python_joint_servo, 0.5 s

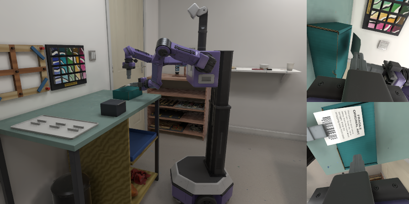R joints 85 21 111 68 -54 -133 27, 609 -124 161, 3 -2 -100, 91 -41 3, 0. L joints 115 10 39 113 -31 80 30, 574 -22 119, 91 -41 -10, 9 -4 99, 0. Torso joints 740. Base. Camera 396 1517 383, 1 -97 -26, -100 -1 0
right.servo_j([1.489, 0.369, 1.936, 1.181, -0.950, -2.326, 0.476])
right.gripper.move(0.000)
left.servo_j([1.998, 0.181, 0.680, 1.972, -0.540, 1.397, 0.518])
left.gripper.move(0.000)
torso.move(0.740)
base.move(0.000, 0.000, 0.000)

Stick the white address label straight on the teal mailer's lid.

right.servo_j([1.490, 0.365, 1.935, 1.178, -0.951, -2.327, 0.477])
left.servo_j([1.937, -0.014, 0.796, 1.834, -0.396, 1.438, 0.426])
